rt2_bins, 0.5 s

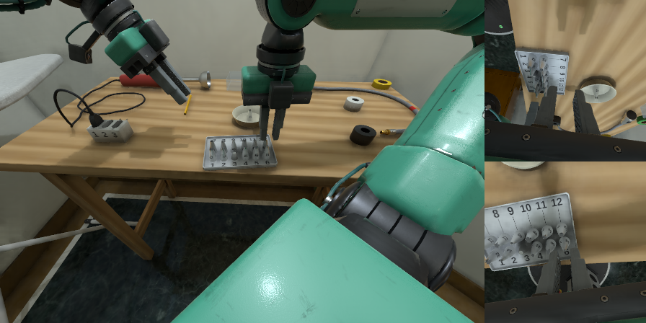R 299 -297 68, 0 0 -100, -61 -79 0, 14. L 463 -203 124, -33 -40 -85, 73 -68 3, 22. Camera 114 -56 283, 53 -47 -71, -67 -75 0

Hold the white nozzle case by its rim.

0 128 128 128 128 128 128 222 108 101 78 124 138 144 204
